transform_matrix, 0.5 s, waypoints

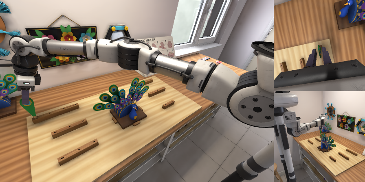R 812 473 152, 0 34 -94, 100 0 0, 20. Base. Camera 235 368 527, 61 -52 -59, -60 -80 8
matrix: 0.003 1.000 0.004 0.812 0.940 -0.004 0.340 0.473 0.340 0.002 -0.940 0.152; gripper: 0.020
base: 0.000 0.000 0.000

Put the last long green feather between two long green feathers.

matrix: 0.003 1.000 0.007 0.812 0.940 -0.005 0.341 0.473 0.341 0.005 -0.940 0.152; gripper: 0.000
